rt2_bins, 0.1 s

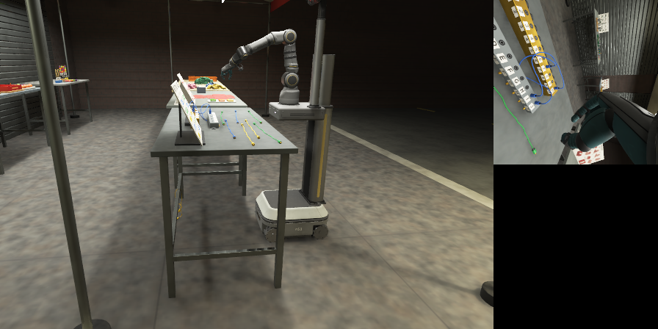R 472 -97 1098, -10 -59 -80, 99 -13 -2, 13, tips 12 21 104, 13 58 105, 5 37 62. Base. Camera 682 2098 1203, -15 -94 -31, -99 15 2

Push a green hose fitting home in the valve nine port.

0 129 128 129 127 128 129 213 128 128 128 128 128 128 128 128 128 128 128 128
